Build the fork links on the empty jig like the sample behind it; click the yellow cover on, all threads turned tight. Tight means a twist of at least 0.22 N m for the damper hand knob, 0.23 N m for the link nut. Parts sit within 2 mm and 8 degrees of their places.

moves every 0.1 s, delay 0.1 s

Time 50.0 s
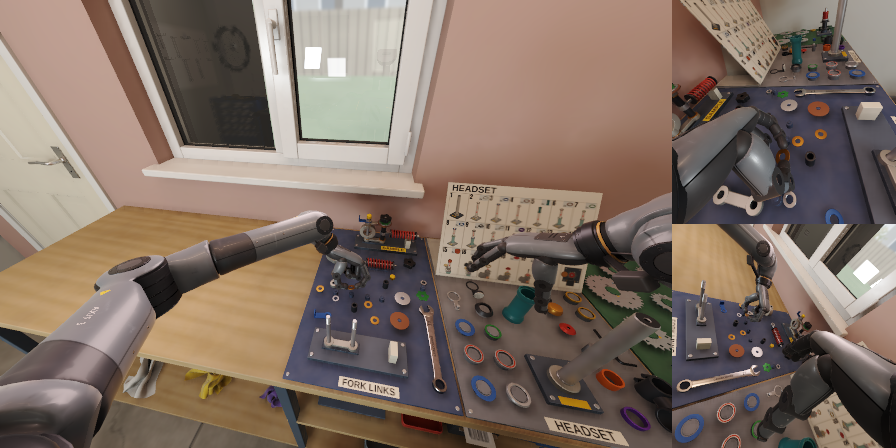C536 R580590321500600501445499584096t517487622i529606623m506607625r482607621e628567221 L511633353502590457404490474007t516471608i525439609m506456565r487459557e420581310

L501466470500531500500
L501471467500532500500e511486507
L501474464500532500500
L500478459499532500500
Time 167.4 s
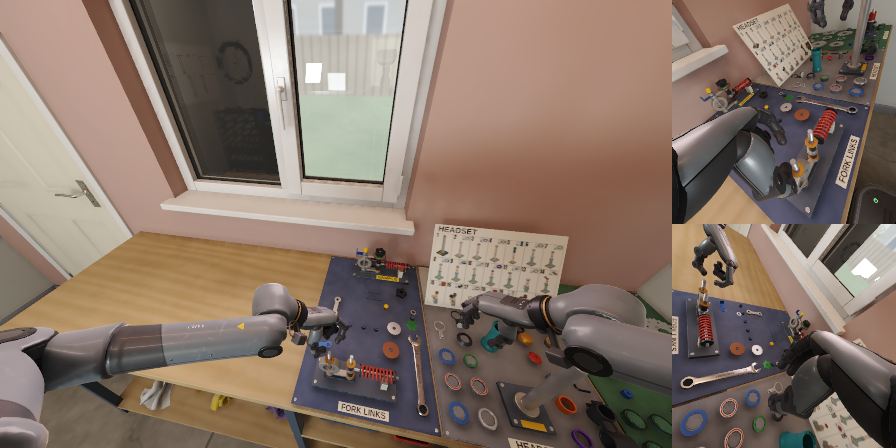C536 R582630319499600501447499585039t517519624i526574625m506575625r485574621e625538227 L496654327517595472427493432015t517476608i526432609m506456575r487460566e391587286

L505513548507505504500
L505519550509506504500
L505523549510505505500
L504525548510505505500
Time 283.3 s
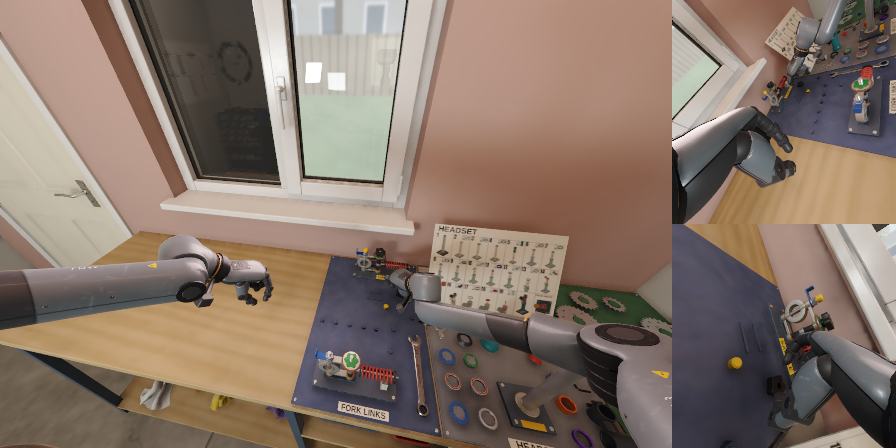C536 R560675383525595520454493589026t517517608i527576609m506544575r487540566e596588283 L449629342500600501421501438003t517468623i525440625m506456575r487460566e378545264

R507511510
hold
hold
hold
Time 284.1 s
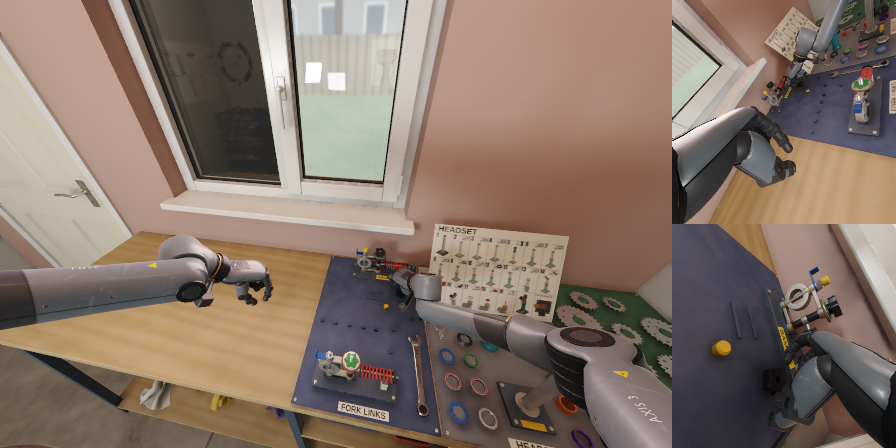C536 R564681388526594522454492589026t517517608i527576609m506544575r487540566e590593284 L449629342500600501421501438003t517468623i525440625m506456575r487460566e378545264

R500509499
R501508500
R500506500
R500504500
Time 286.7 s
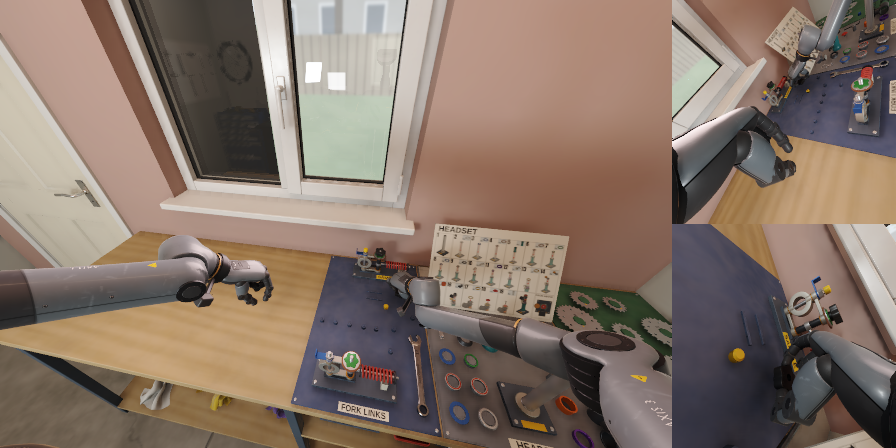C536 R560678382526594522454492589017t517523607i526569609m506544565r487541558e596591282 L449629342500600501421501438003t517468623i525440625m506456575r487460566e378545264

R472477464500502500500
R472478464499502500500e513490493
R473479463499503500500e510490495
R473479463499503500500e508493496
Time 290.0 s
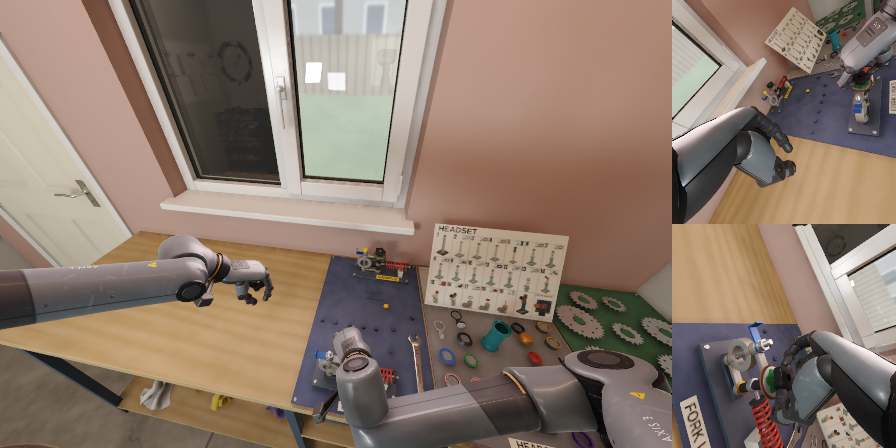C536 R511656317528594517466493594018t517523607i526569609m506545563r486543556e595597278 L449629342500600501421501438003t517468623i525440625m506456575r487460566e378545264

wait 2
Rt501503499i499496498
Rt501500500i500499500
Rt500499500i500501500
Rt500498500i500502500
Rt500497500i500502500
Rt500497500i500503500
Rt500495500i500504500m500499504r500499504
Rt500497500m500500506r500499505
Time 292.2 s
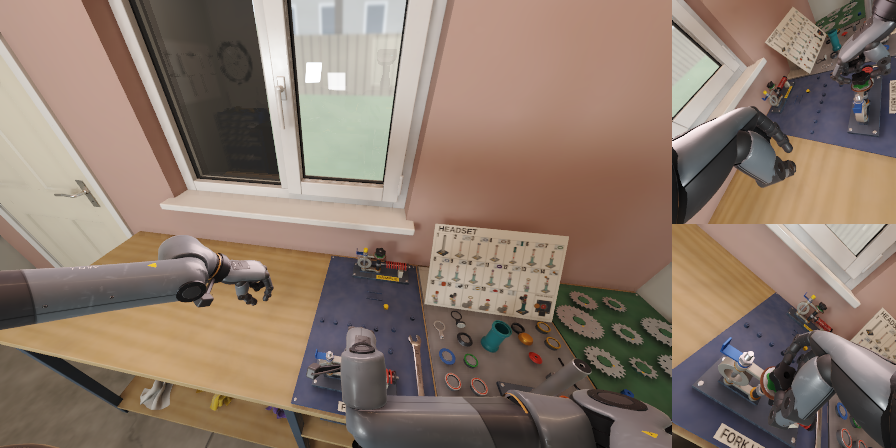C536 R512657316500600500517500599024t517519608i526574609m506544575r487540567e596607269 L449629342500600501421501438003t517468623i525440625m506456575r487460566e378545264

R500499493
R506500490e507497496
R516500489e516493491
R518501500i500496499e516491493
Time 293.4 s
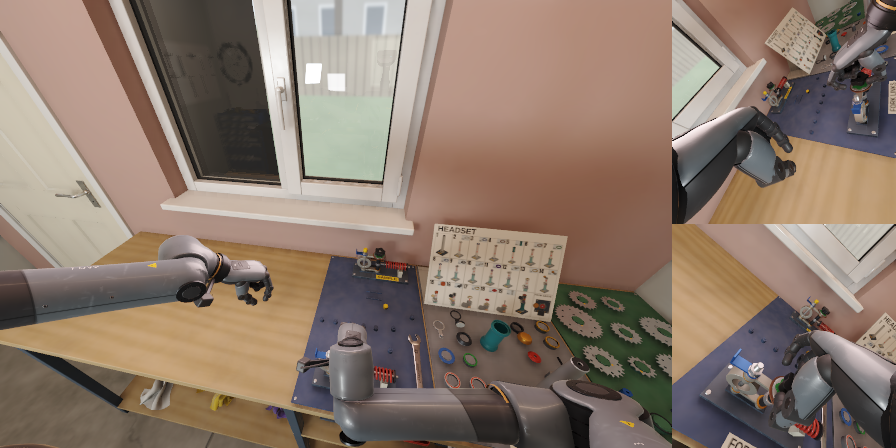C536 R506657316500600500517500599024t518519608i526574609m506544575r487540567e591608272 L450629342500600501421501438003t517468623i525440625m506456575r487460566e379545264

R518500490t500500499
R526500499t499500500
R530501496i500496499
R523501501i499494499
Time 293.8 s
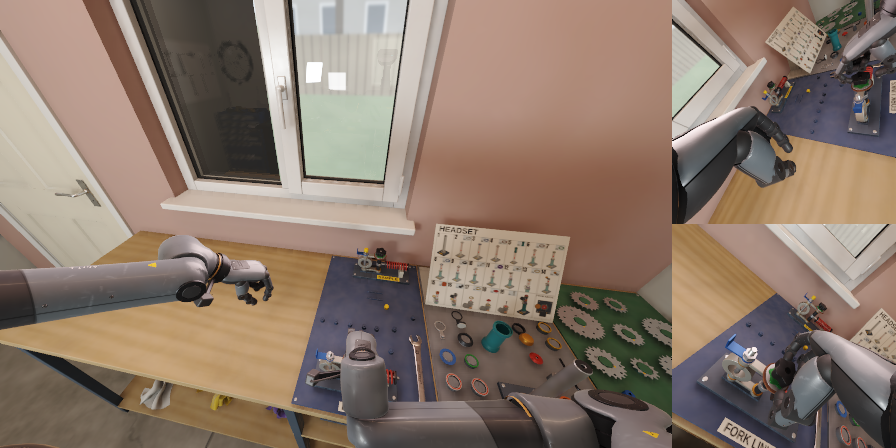C536 R513657314500600501517499599026t518519607i527579610m506544575r487540567e596606269 L450629342500600501421501438003t517468623i525440625m506456575r487460566e379545264

R511501519i500493499e506491503
R496500525i500497500e493495513
R482499511i500501500e485503513
R475500500i500501500
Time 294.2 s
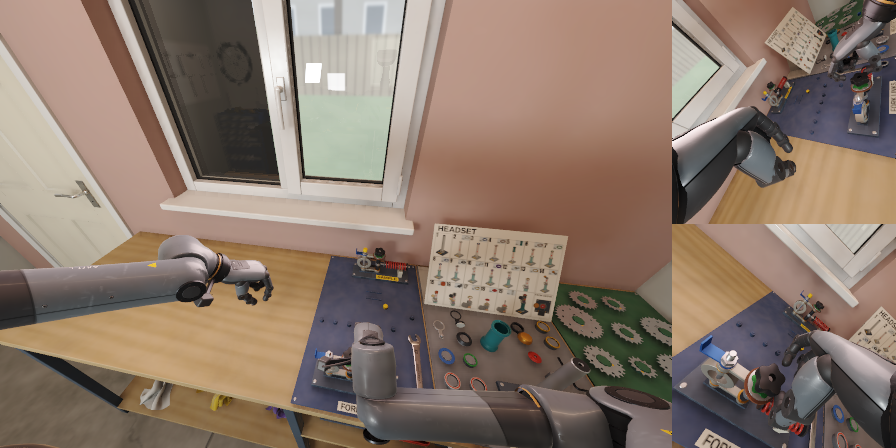C536 R515657320500600500517500599024t516518608i526573609m506544575r487540567e599603269 L449629342500600501421501438003t517468623i525440625m506456575r487460566e378545264

R471499503t504501500
R476499499
R487500484t505503499 L497502502
R502502478t502501499e506503492
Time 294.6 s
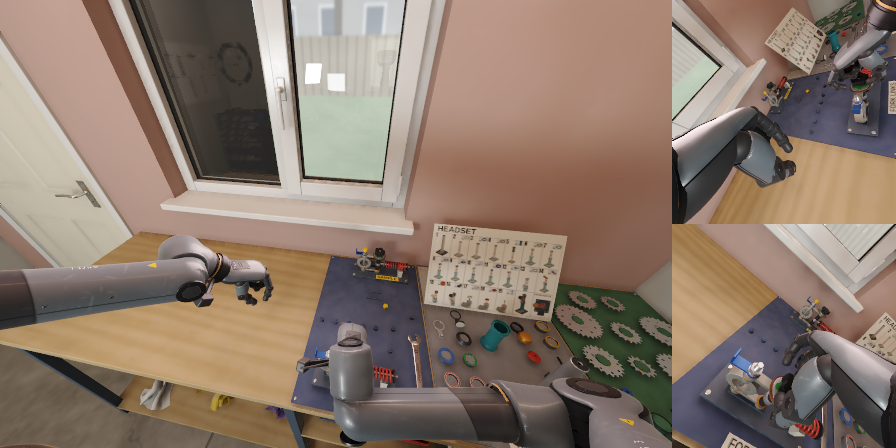C536 R506657318500600501517499599024t517518608i526574609m506544575r487540567e591607273 L449629342500600501421501438003t517468623i525440625m506456575r487460566e379545265

R518500489t500501500e517494492 L502499500
R526499498t499500500
R529500496 L502499499
R523501501
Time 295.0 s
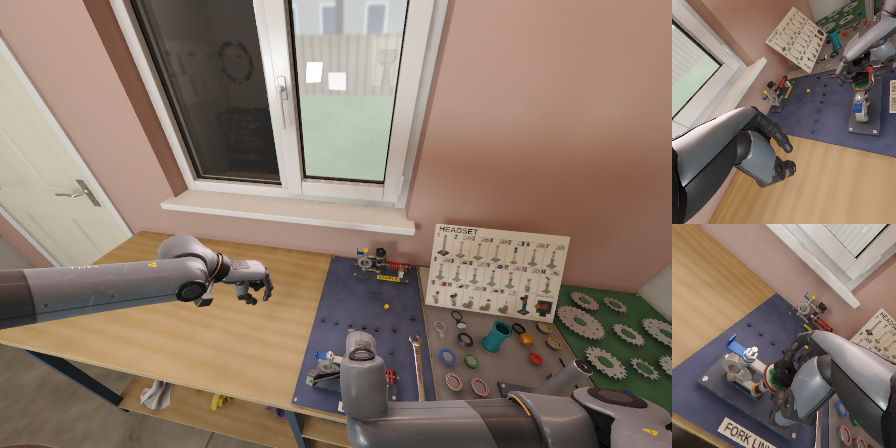C536 R513657314500600501517499599026t518519608i527579610m506544575r487540567e596606269 L449629342500600501421501438003t517468623i525440625m506456575r487460566e378545264

R512501519i499493498 L501499499
R497500525i500497499
R482500511i500499500e485502513
R475500500i500501501e480506513 L498501501
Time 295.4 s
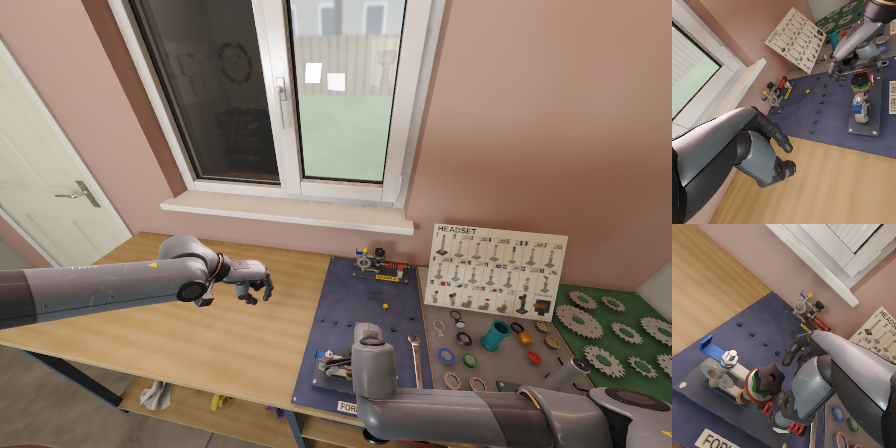C536 R515657320500600500517500599024t516518607i526573608m506544575r487540567e599604269 L449629342500600501421501438003t517468623i525440625m506456575r487460566e378545265

R471499503e476508514
R476499500i500501500e480508509 L498501500
R487500484t504503499e492508499
R502501477e506504492
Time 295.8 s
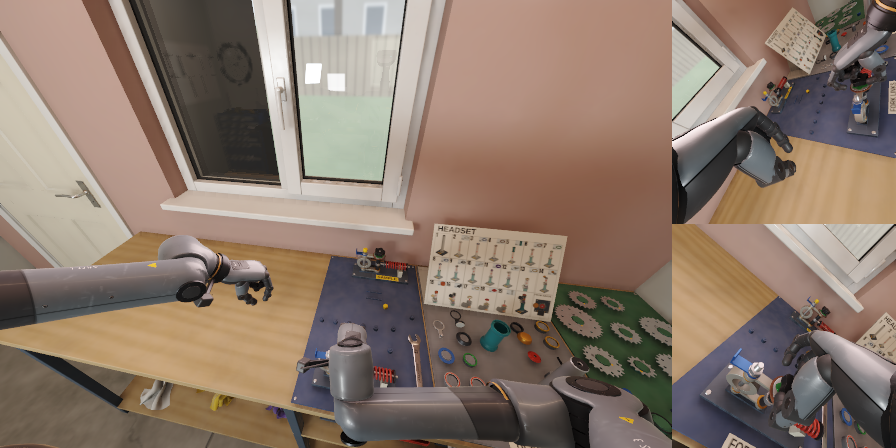C536 R506657318500600501517499599024t517518608i526574609m506544575r487540567e591607274 L449629342500600501421501438003t517468623i525440625m506456575r487460566e379545265

R518500490t500501500e516497490
R526500498t499500500e522491489
R530501496e525490486
R523501501i499494499e519491490 L502500500
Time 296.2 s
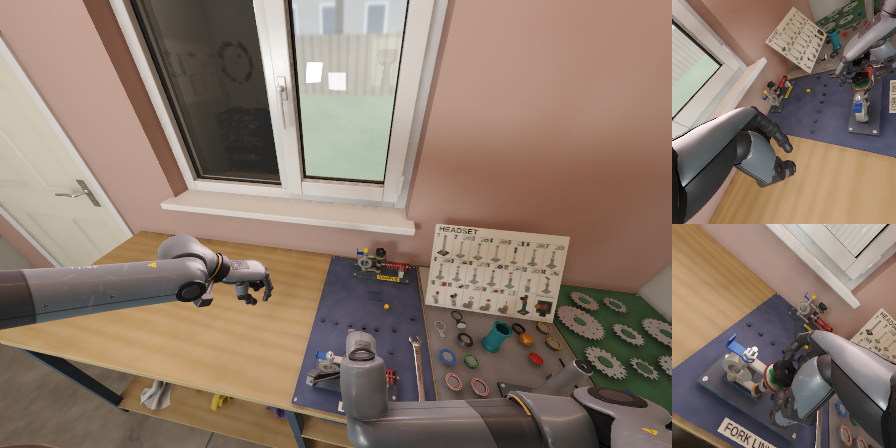C536 R513657314500600501517499599026t518519608i527579610m506544575r487540567e596606269 L449629342500600501421501438003t517468623i525440625m506456575r487460566e379545264

R511501519i499493499e506492502
R497500525i500497500
R482500510i500501500 L498500500
R475500500i500501500
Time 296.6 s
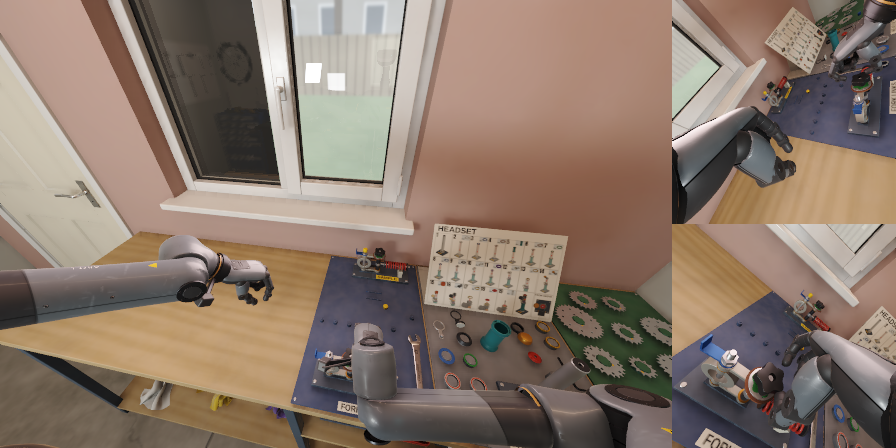C536 R516657320500600500517500599024t516518608i526573609m506544575r487540567e599603269 L449629342500600501421501438003t517468623i525440625m506456575r487460566e378545264

R471499503t504501500i500501500
R477499500
R487500484t505503499e492506501 L498502503
R502501477t502501499e506502494
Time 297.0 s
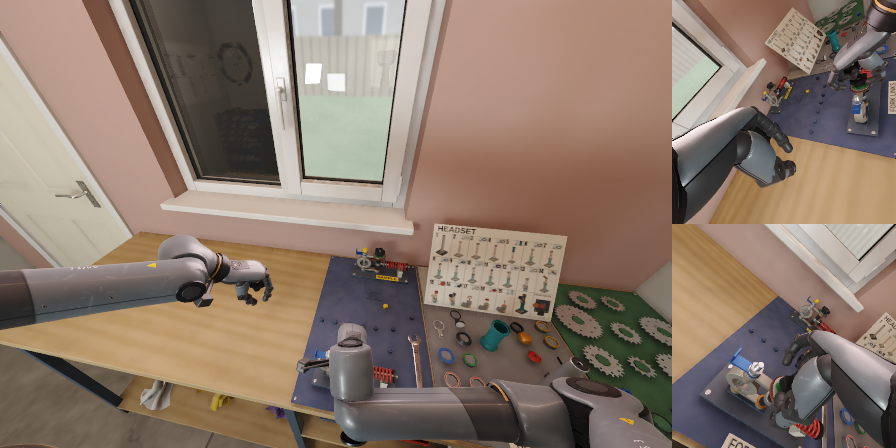C536 R506657318500600501517499599024t517518608i526574609m506544575r487540567e591607273 L449629342500600501421501438003t517468623i525440625m506456575r487460566e379545265

R518500490t500500499e516495491
R526500498t499500500e521491489
R530501496e524490486
R523501501i499494499e518491490 L502500500
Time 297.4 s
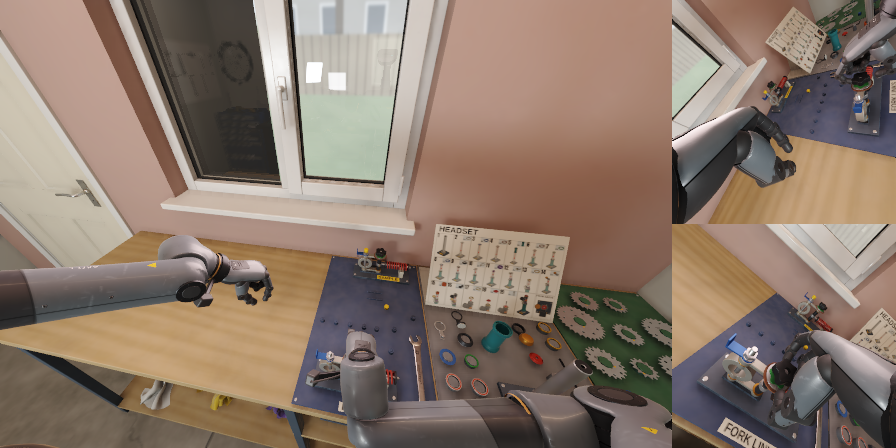C536 R513657314500600501517499599026t518519607i527579610m506544575r487540567e596605270 L449629342500600501421501438003t517468623i525440625m506456575r487460566e379545264

R511501519i499493498e506493502
R497500525i500498499e493497510
R482500510e485505511 L498500500
R475500500i500501501e480509511
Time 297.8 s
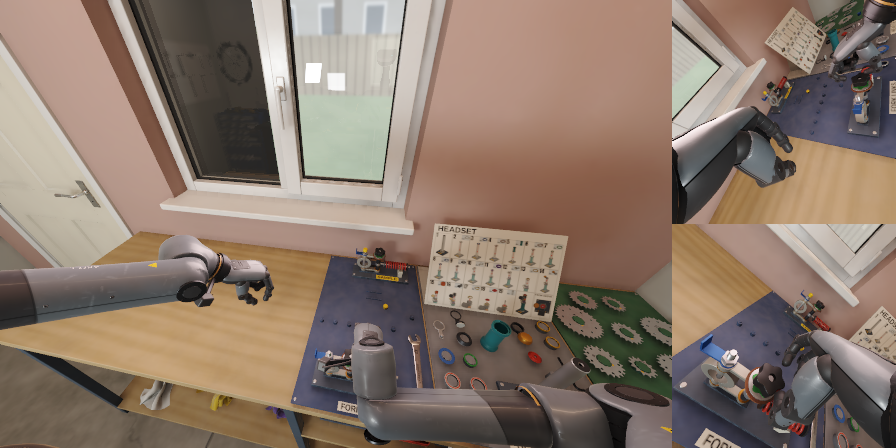C536 R516658320500600500517500599024t516518607i526573608m506544575r487540567e599603270 L450629342500600501421501438003t517468623i525440625m506456575r487460566e378545264

R470500503e475509514
R476500499 L498501501
R487500484t505503499
R502501477t502501500
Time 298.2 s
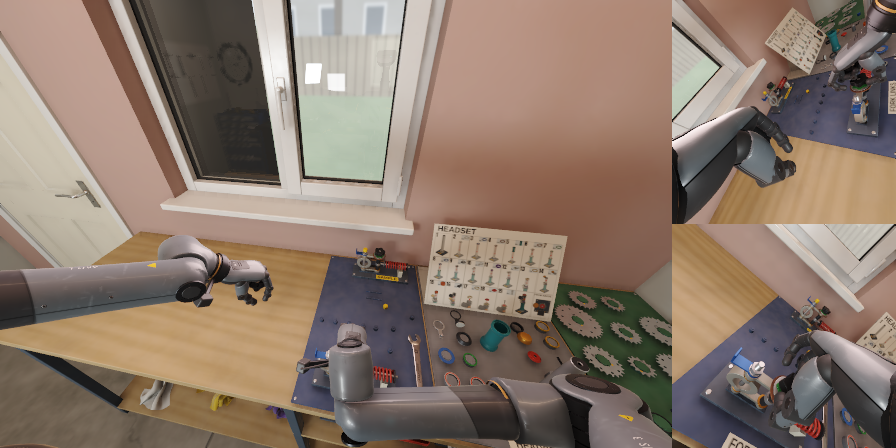C536 R506657318500600501517499599024t517518608i526574609m506544575r487540567e592606274 L449629342500600501421501438003t517468623i525440625m506456575r487460566e379545264

R518500490t500501500
R527500498t499500500 L503497498
R530501496e525488488
R523501501i499494498e519489492 L502500500
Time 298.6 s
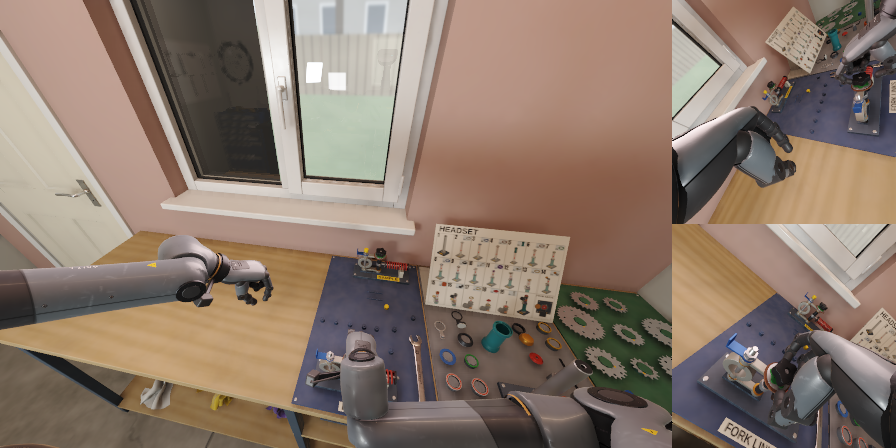C536 R514657313500600501517499599026t518519608i527579610m506544575r487540567e599604268 L449629342500600501421501438003t517468623i525440625m506456575r487460566e378545264

R511501519i499493498e506491503
R497500525i500497499
R482500511i500501500 L498500500
R475500500
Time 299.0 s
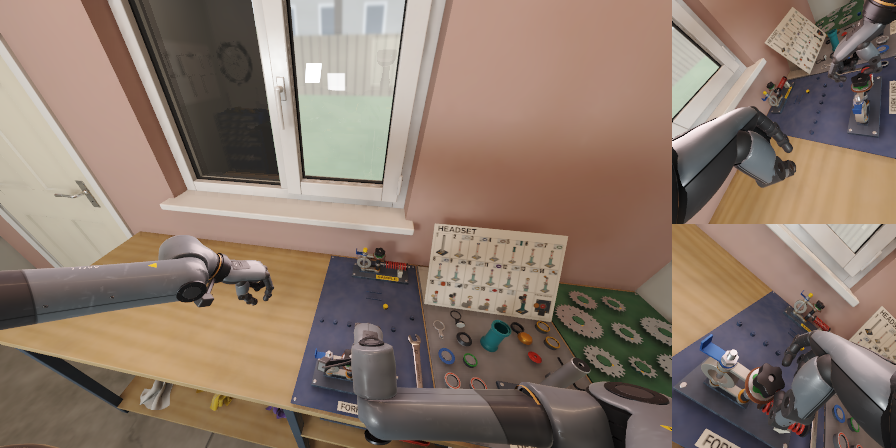C536 R516658320500600500517500599024t516518607i526572609m506544575r487540567e599602270 L449629342500600501421501438003t517468623i525440625m506456575r487460566e378545264

R470500502
R475500499t505502499 L498501501
R487500484t505503499e492506500 L497502503
R502501478t502501499e507502493
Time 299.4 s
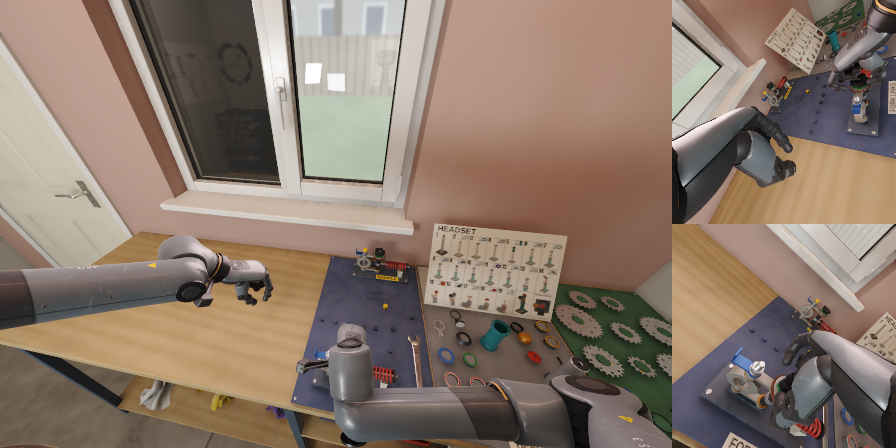C536 R506657318500600501517499599024t517518608i526574609m506544575r487540567e591606274 L449629342500600501421501438003t517468623i525440625m506456575r487460566e379545264

R518500490t501500500e516495491 L502499499
R521500502t499500500e516492494
R514501509i500497499 L502499499
R505501508i499495499
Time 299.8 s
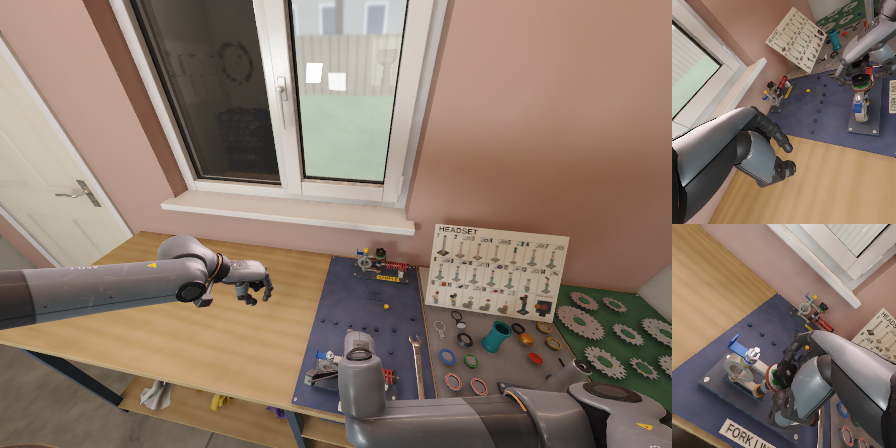C536 R511658315500600501517499599025t518519607i527577609m506544575r487540567e595605271 L449629342500600501421501438003t517468623i525440625m506456575r487460566e378545264

L500500501
Ri500499500
R499499500
Ri500501500
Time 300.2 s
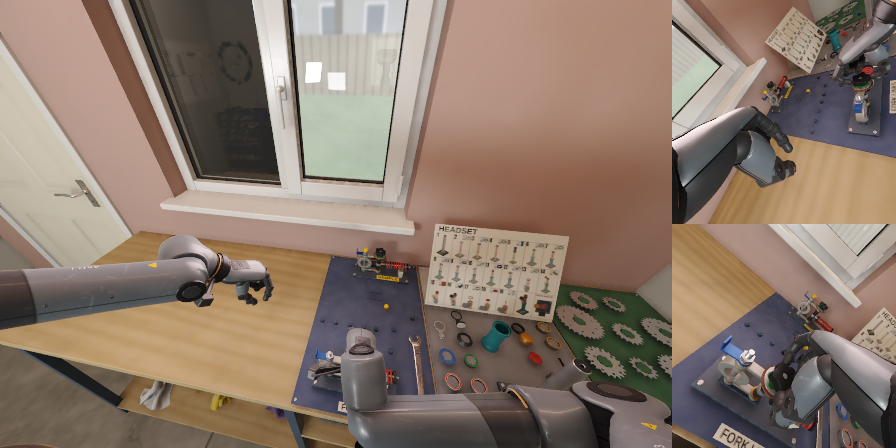C536 R512658316500600500517500599023t517519607i526573609m506544575r487540567e596605271 L450629342500600501421501438003t517468623i525440625m506456575r487460566e378545264

hold
R499500500
R498500497
R499500493
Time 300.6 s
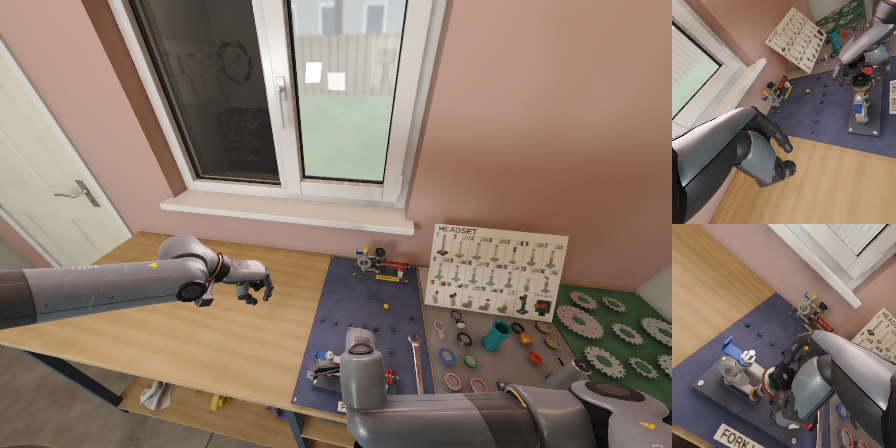C536 R511658316500600501517499599023t517519607i526574609m506544575r487540567e596605271 L450629342500600501421501438003t517468623i525440625m506456575r487460566e378545264

R506500490
R516500489i500499500
R519501499
R511501519i500494499e506491503
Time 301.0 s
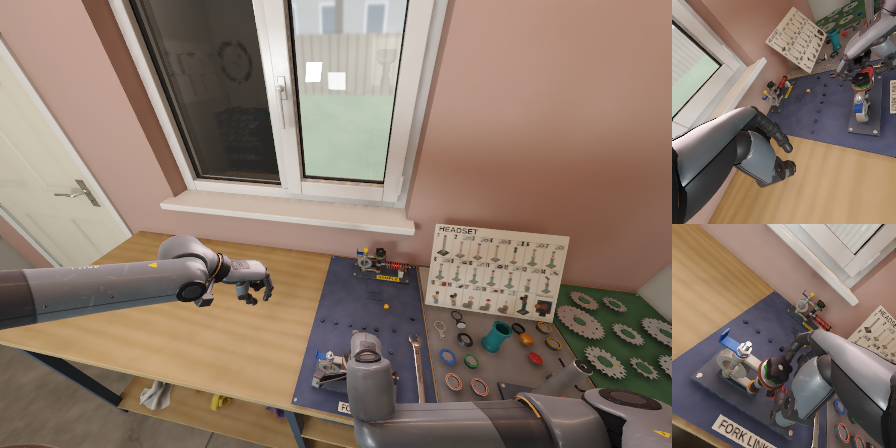C536 R515658313500600501517499599025t517519607i527578609m506544575r487540567e599604268 L450629342500600501421501438003t517468623i525440625m506456575r487460566e379545264

R498500524e494495511
R484500511i500499500e486503511
R475501500i500501500e481509510
R470500503e476509513
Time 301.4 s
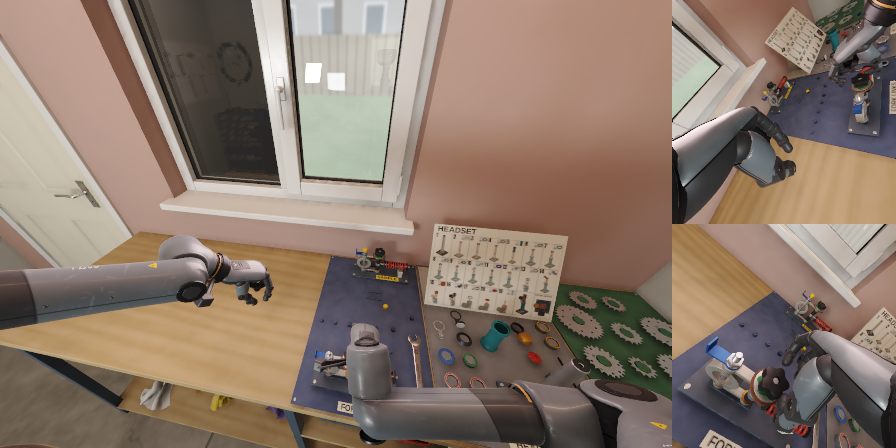C536 R511658319500600500516500599025t512517608i526573609m506544575r487540567e595604272 L449629342500600501421501438003t517468623i525440625m506456575r487460566e378545265

R475500499e480508509
R487500484t505503499e492508499 L497502502
R502501477e506504492
R518500490t501500500 L502499499
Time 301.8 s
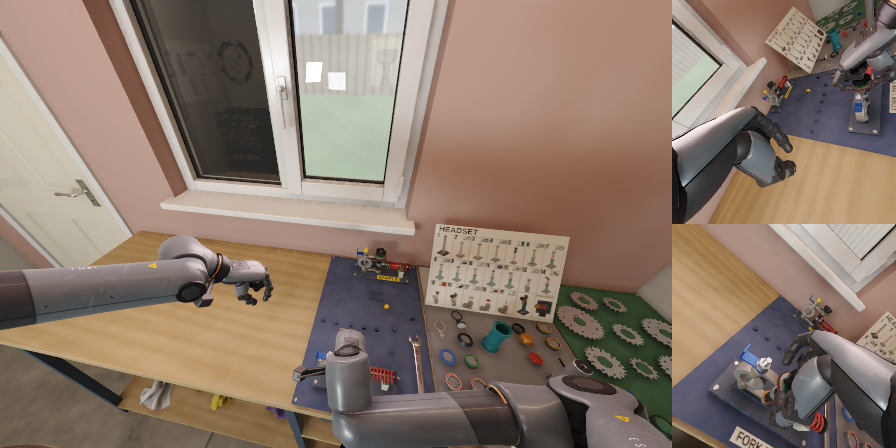C536 R506658314500600500517500599024t518519607i526574609m506544575r487540567e591606273 L450630342500600501421501438003t517468623i525440625m506456575r487460566e379545263

R526500498t499499500
R529501496
R523501502i500493499 L502500500
R512501519i499492499e507491502
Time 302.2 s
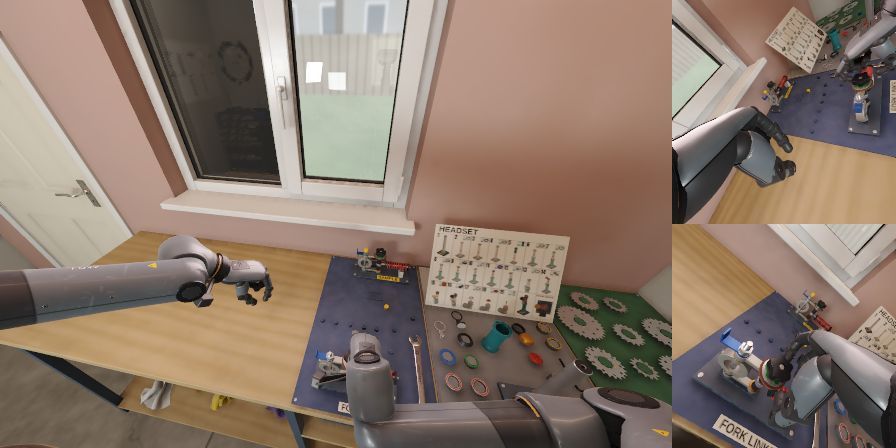C536 R516658314500600500517500599025t518518607i527576609m506544575r487540567e600603267 L450629342500600501421501438003t517468623i525440625m506456575r487460566e378545264

R498500524e495495511
R483499510i500500501e485504512 L498500500
R475500500i500501500e480509511
R470499503t504501500i500502500e476509513
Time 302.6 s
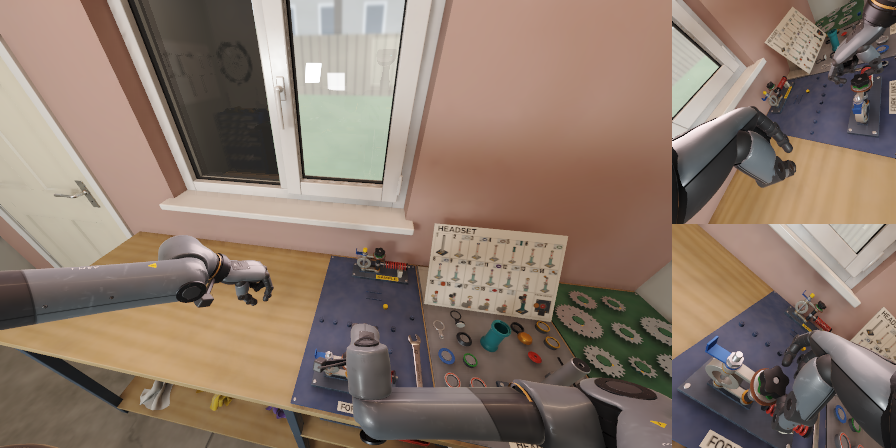C536 R513658319500600500517500599024t511517607i526573609m506544575r487540567e597603271 L449629342500600501421500438003t517468623i525440625m506456575r487460566e378545264

R472499498t506502500e479509509
R481498483t508504499e490509500 L496502502
R499501478t506503499e504504493
R516501490t502500500
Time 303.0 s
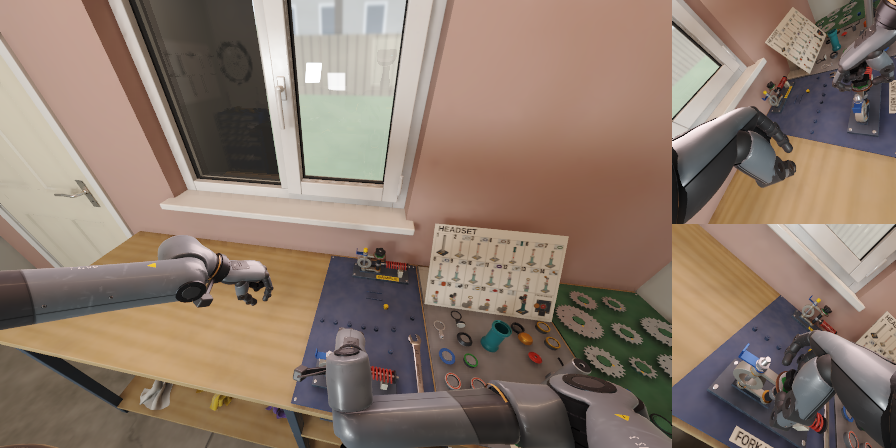C536 R506658314500600500516500599023t516519607i526574609m506544575r487540567e592606273 L450629342500600501421501438003t517468623i525440625m506456575r487460566e379545264

R522500504 L504498498
R515500509
R507501508i500497499 L502499501
R501500504 L501500501
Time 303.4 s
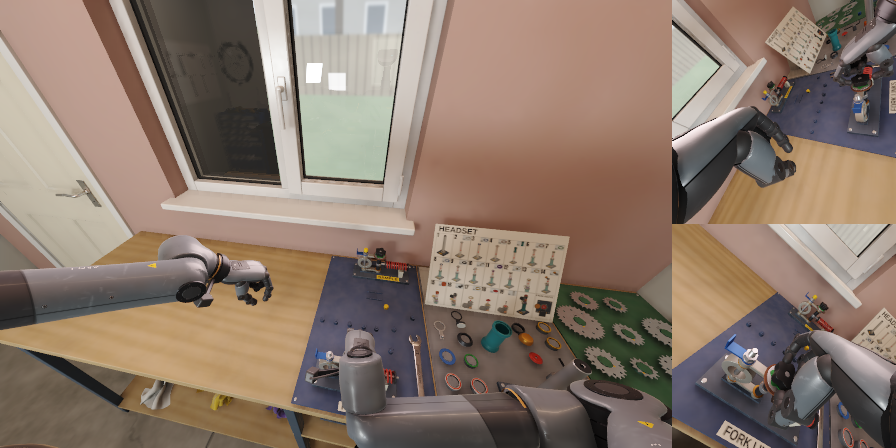C536 R511658316500600501517499599024t518519607i527575609m506544575r487540567e595605272 L449629342500600501421501438003t517468623i525440625m506456575r487460566e378545264

Ri500499500
L499500499
hold
R500500500
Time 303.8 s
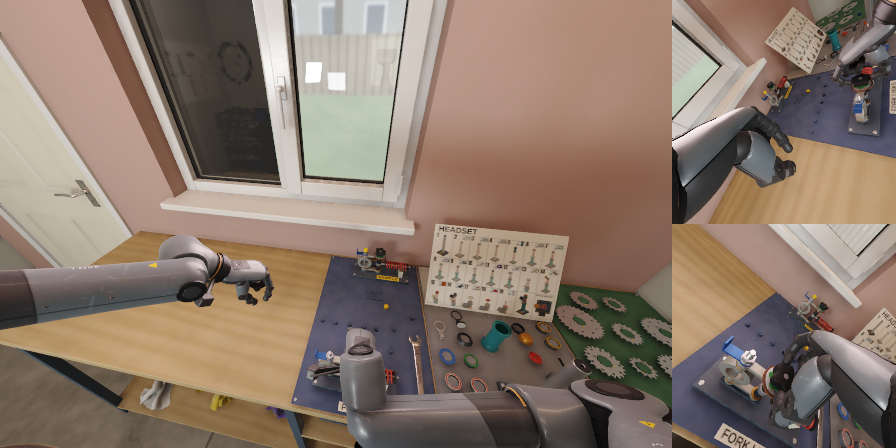C536 R511658316500600500517500599024t518519607i526574609m506544575r487540567e596604271 L450629342500600501421501438003t517468623i525440625m506456575r487460566e379545264

R499500500500492501500t499499500i500501500 L500500500
R499500501500478500500
R500500502501468500500e525473499
R500500502500464500500
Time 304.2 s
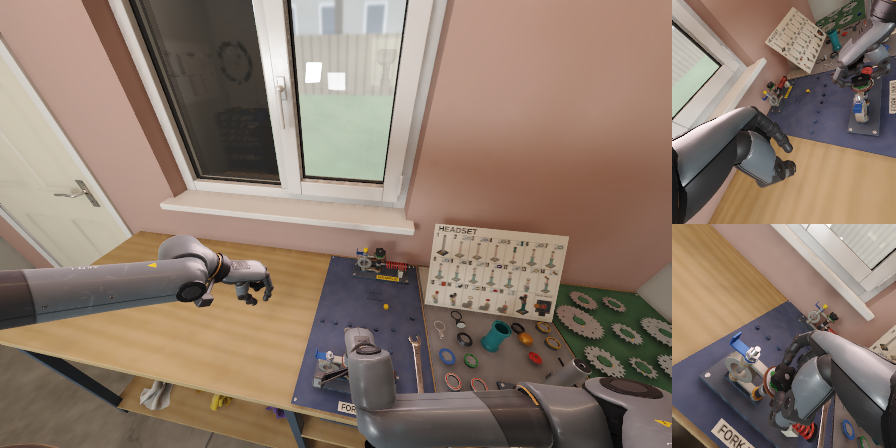C536 R511658317500600501490499599025t517518607i527575609m506544575r487540567e602598271 L450629342500600501421501438003t517468623i525440625m506456575r487460566e379545264

R500500501500463500500
R500500501500464501500e517469501
R500500501500472501500
R500499501500486501500
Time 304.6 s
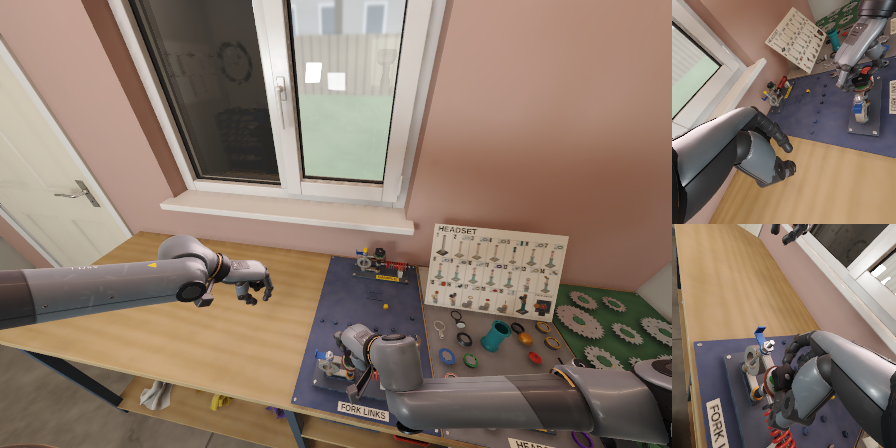C536 R511658317499600501447499585025t517518607i527575609m506544575r487540567e608589271 L449629342500600501421501438003t517468623i525440625m506456575r487460566e378545264

hold
hold
hold
hold
R501500500499500500500t500503500i500497500
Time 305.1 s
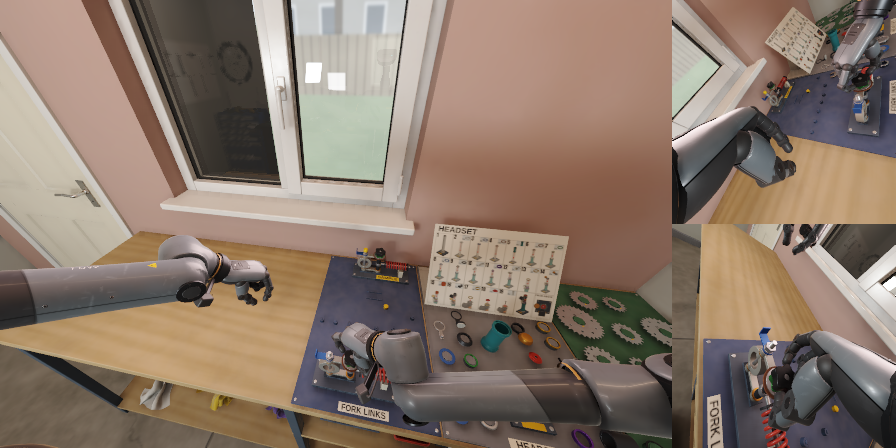C536 R511658317499600501441499581025t517518607i527575609m506544575r487540567e609585272 L449629342500600501421501438003t517468623i525440625m506456575r487460566e378545264

Rt500505500i499495500
hold
Ri499495500
Ri500496498
Rt502512496i499486494m500500497r500500498
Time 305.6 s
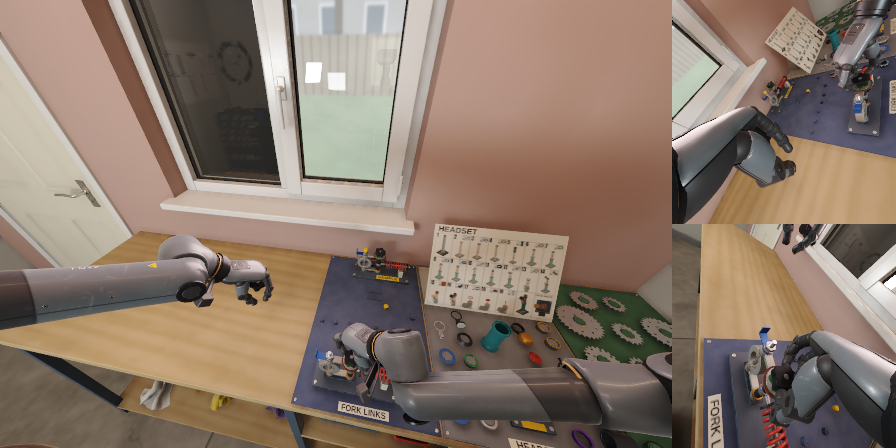C536 R511658317499600500441500581018t517522607i526569608m506544573r487540566e609585272 L450629342500600501421501438003t517468623i525440625m506456575r487460566e378545264

Rt503522492i499479488r500500497
Rt503525490i498477487m500500497
Rt503526489i498475486m500500497r500500497
Rm500500497r500500497
Rt504526489m500500497
Rm500500497r500500497
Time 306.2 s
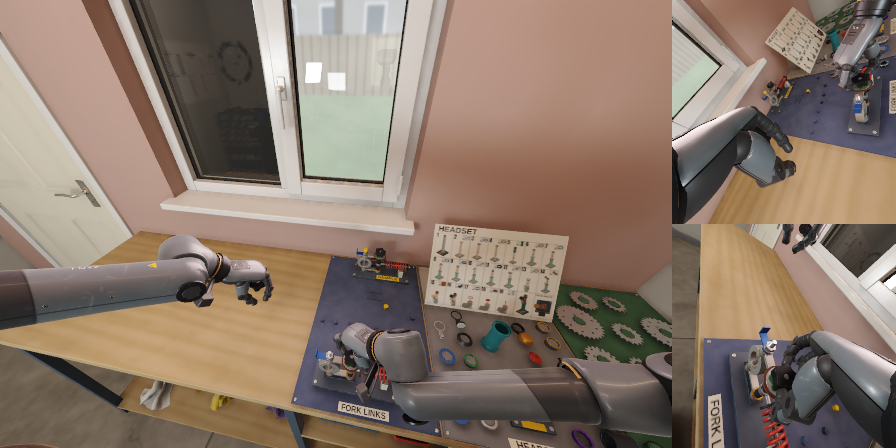C536 R511658317499600500441500581017t516523608i526569609m506544570r487540562e609585272 L449629342500600501421501438003t517468623i525440625m506456575r487460566e378545264

R500500500
Rt504525489i498475486m500500497r500500497
R500500500500501500500
R500500500500510500500t504524490i498476487m500500497r500501498
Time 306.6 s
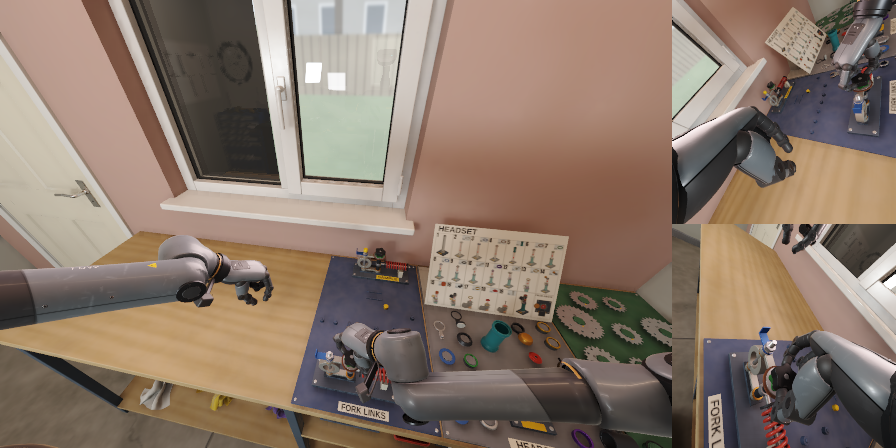C536 R511658317499600500441499581017t516523608i526570609m506544567r487540559e609585272 L449629342500600501421501438003t517468623i525440625m506456575r487460566e378545264

R501500500500520500500
R502500500500525500500e491520498
R502500500500526499500t507522490i498477487m500501499r500501499
R503500500500527499500i498478488
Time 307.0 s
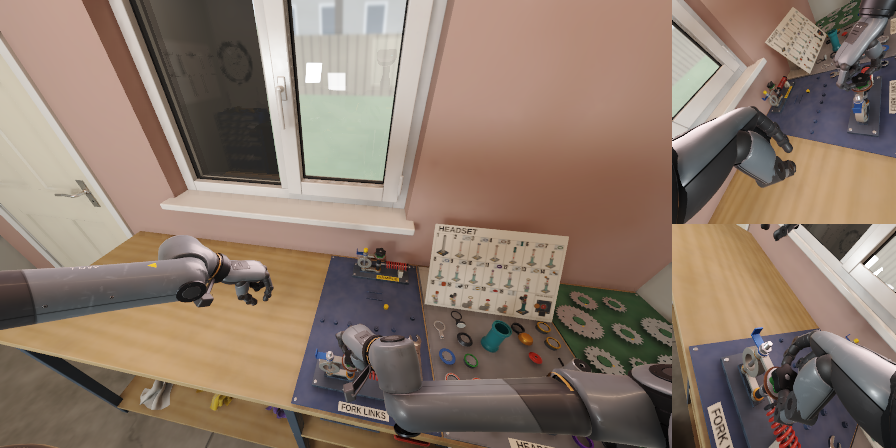C536 R511658317498600500462500593016t513524608i526569609m506544564r487541557e607591271 L450629342500600501421501438003t517468623i525440625m506456575r487460566e379545264

R503500500500526500500r500501499
R503500500500520500500t509521491e487513502
R503500499500513499500
R501500500500498500500
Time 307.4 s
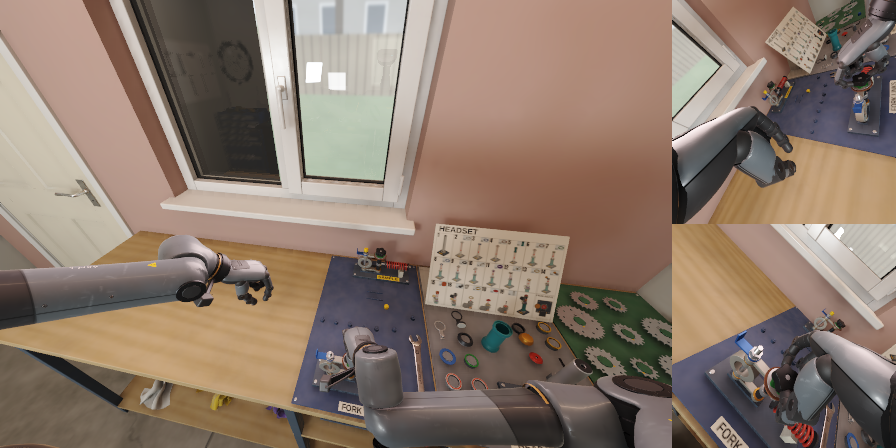C536 R511658317499600501497499600016t511524608i526570609m506545563r486542556e601600271 L450629342500600501421501438003t517468623i525440625m506456575r487460566e379545264

hold
hold
hold
hold
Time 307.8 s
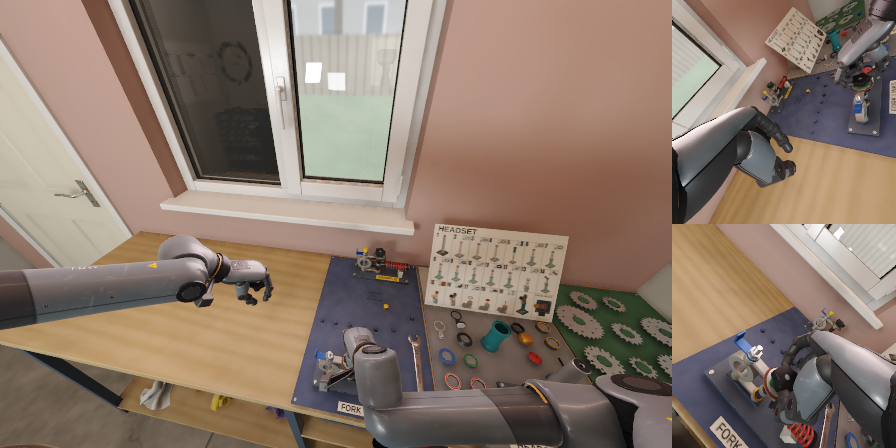C536 R511658317499600501493499600017t513524608i526569609m506545563r486542556e601599271 L449629342500600501421501438003t517468623i525440625m506456575r487460566e378545264

Rt508517494i499482491
Rt503507498i499493497
Rt500499500i500501500
hold
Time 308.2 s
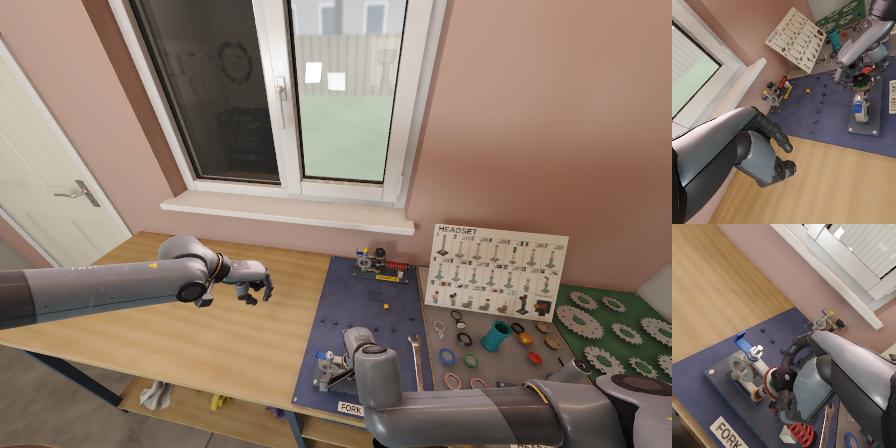C536 R511658317499600501493499600017t513524608i526569609m506545563r486542556e601599271 L450629342500600501421501438003t517468623i525440625m506456575r487460566e378545264

Rt500498500i500502500
Rt500497500i500502500
Rt501495500i501504500m500500501r500500501 L500500500
Rt503496500i501504500m500499505r500499505
Ri500502500m500500506
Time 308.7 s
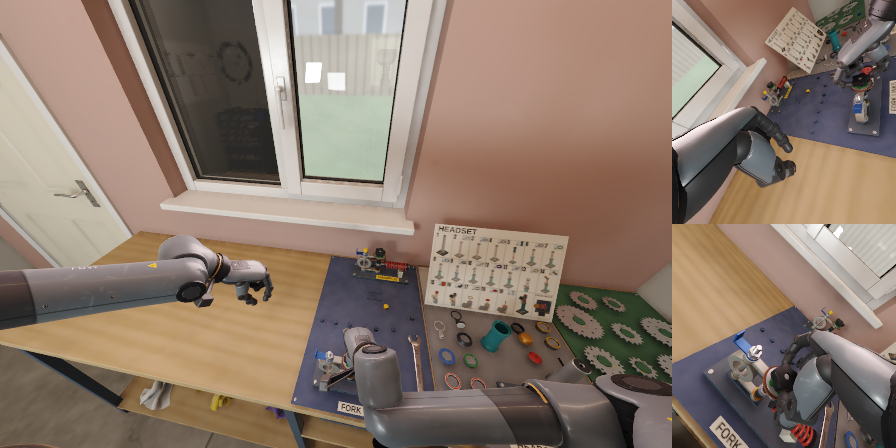C536 R511658317499600500493499600024t513519608i526574610m506545564r487542557e601599271 L449629342500600501421501438003t517468623i525440625m506456575r487460566e378545264

Rt503499500m500500506r500499505
Rt502500500m500500506r500499505
Rm500499505r500499505
Rm500499504
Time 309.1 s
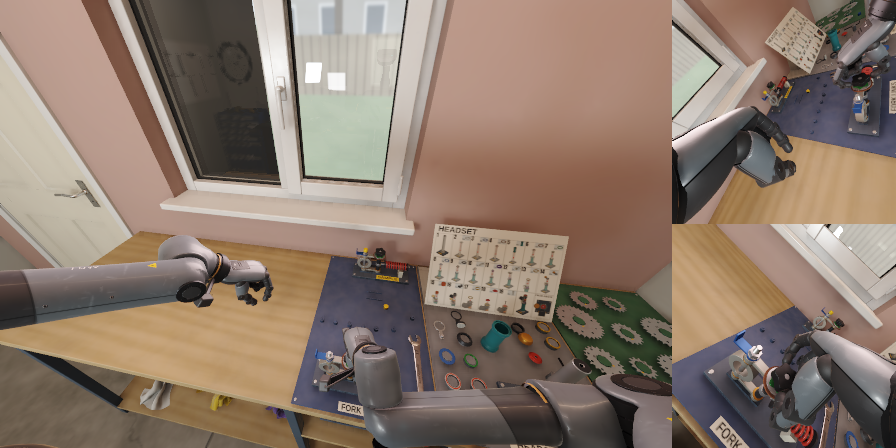C536 R511658317499600500493499600026t516517608i527575610m506544572r487541564e601599271 L449629342500600501421501438003t517468623i525440625m506456575r487460566e378545264

Rt501500500r500500502
Rm500500501
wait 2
R500499500
R501494500
R502487502500501500500
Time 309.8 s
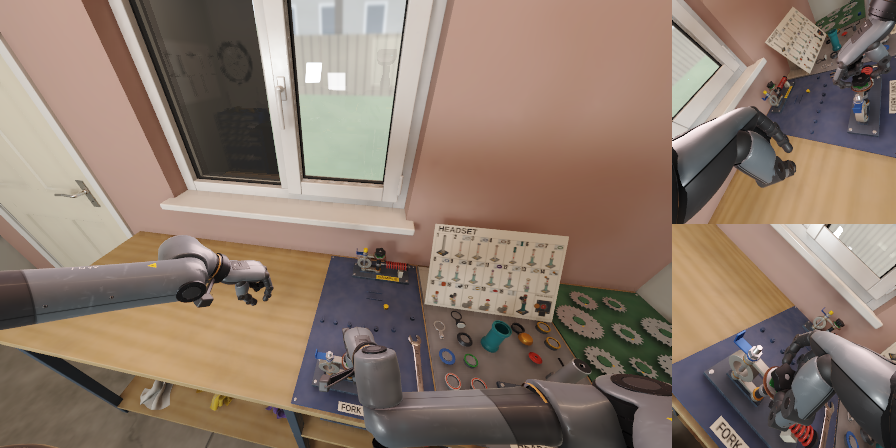C536 R511658317499600500493499600025t517517608i527575610m506544575r487540566e601599271 L449629342500600501421501438003t517468623i525440625m506456575r487460566e378545264

R505484508500502500500
R510484515500503500500t500503500i500497500
R517491525500506500500t500505500i500494500
R523501535500508500500t500505500
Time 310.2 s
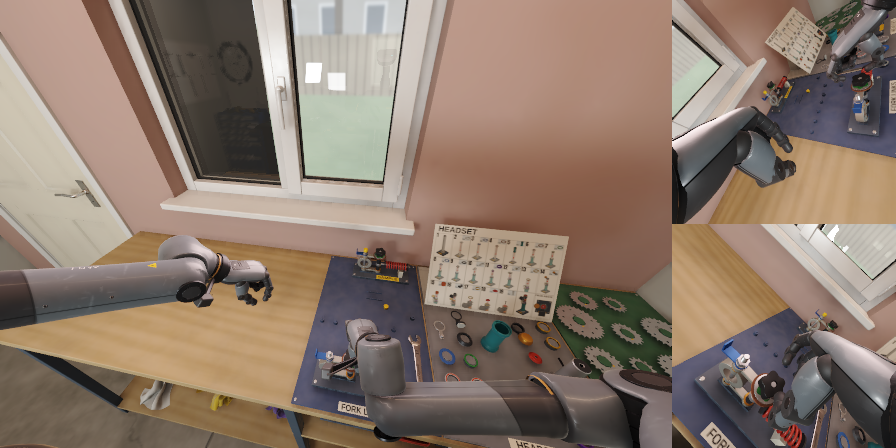C536 R513652320499600501496499600025t517518608i526574610m506544575r487540566e603596272 L449629342500600501421501438003t517468623i525440625m506456575r487460566e378545264

R527510541500511500500i500494500e501496502
R528516542500513500500t500502500i500495500e498498504
R527520541500513499500t500502500e494503505
R526523541501514499500t500502500e491506505
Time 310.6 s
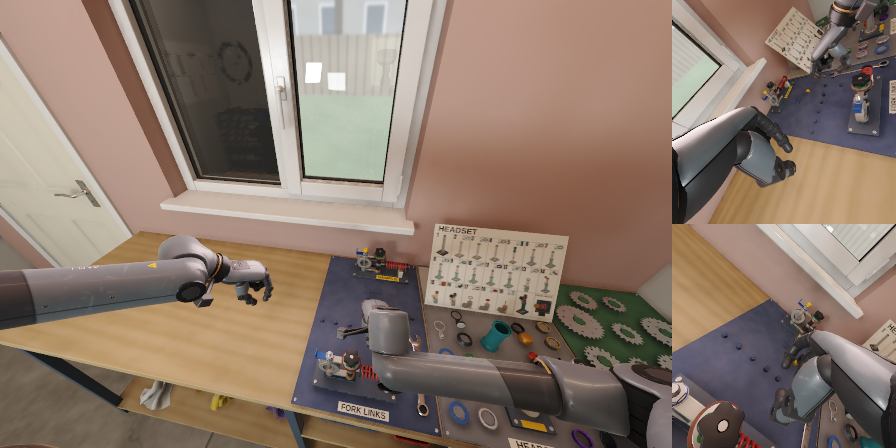C536 R525656338499600500514500599015t517523608i526566610m506544575r487540566e602595273 L449629342500600501421501438003t517468623i525440625m506456575r487460566e378545264

R526525540501514500500t500503500e488508506
R526527539500513500500e486508507
R526529538500513500500t500502499i500497498m500500499e483509508
R525529538501512500500t500501500i500500499m500501500e480509509
